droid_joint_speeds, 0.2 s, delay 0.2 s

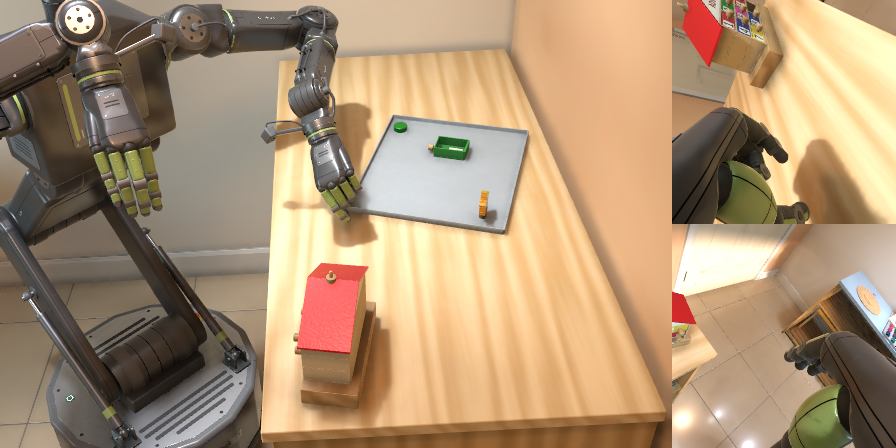R joints 124 38 -88 103 -96 102 -99, 472 -160 360, -1 0 -100, 94 -34 -1, 96, tips 15 -12 123, 21 106 124, 4 106 125, -13 107 122, -28 104 102. L joints 28 74 -42 130 44 -52 4, 431 275 54, 33 26 -91, -68 73 -4, 26, tips 15 -18 125, 15 -75 125, 6 -43 74, -10 -40 66, -21 -39 60. Torso joints 326. Base. Camera 1353 -618 1000, -58 54 -61, 71 71 -4

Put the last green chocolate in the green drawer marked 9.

[0.00, -0.01, 0.00, -0.01, 0.00, 0.00, -0.01, 0.00, 0.000, 0.000, 0.000, 0.000, 0.000, 0.000, 0.000, 0.000, 0.000, 0.000, 0.000, 0.000, 0.000, 0.000, 0.000, -0.10, 0.89, -0.38, -0.28, 1.34, 1.09, -0.95, 0.73, 0.000, 0.000, 0.000, 0.000, 0.000, 0.000, 0.000, 0.000, 0.000, 0.000, 0.000, 0.000, 0.000, 0.000, 0.000, -0.003, 0.000, 0.000, 0.00]
